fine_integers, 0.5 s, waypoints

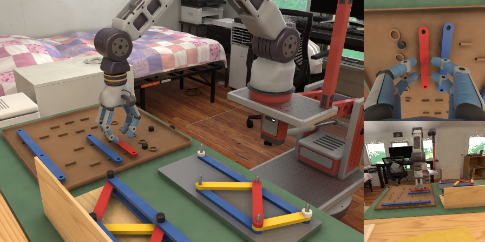R 945 -21 47, 0 0 -100, 100 0 0, 29, tips 18 -23 147, 18 22 146, -18 22 146, -18 -23 146. Base. Camera 1381 802 508, -57 -71 -42, -78 62 1
94463,-2111,4736,22226,22194,43,2919,1846,-2278,14676,1842,2241,14634,-1842,2249,14622,-1842,-2276,14617,0,0,0

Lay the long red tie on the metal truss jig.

94462,-2093,2257,22229,22172,42,2918,1846,-2317,14674,1842,2230,14639,-1842,2335,14617,-1842,-2308,14609,0,0,0
